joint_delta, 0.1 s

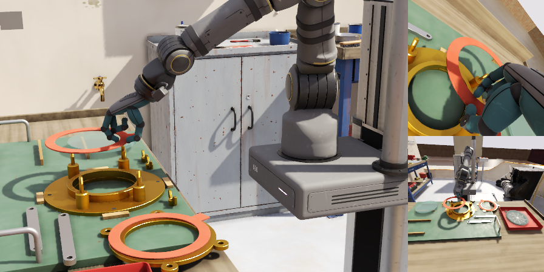R joints -78 22 -76 119 -2 21 39, 499 11 116, 5 0 -100, 88 -47 4, 8, tips 14 25 90, 15 52 92, 5 38 53. Torso joints 530. Base. Camera 676 1174 476, -28 -92 -29, -96 29 -1

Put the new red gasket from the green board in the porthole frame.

R378533442535523513542492t500508497i502490494m500500500
